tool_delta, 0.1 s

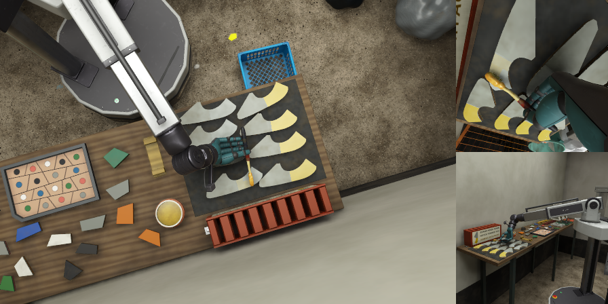R 46 1295 115, 94 28 19, -31 94 12, 6, tips 15 36 122, 22 57 122, 4 56 123, -13 55 119, -28 55 107. Base. Camera 2144, 0 100 9, 100 0 0

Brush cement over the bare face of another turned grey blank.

R473500516500500500494t502516494i499495498m500495498r500497499l500500500 B500500500
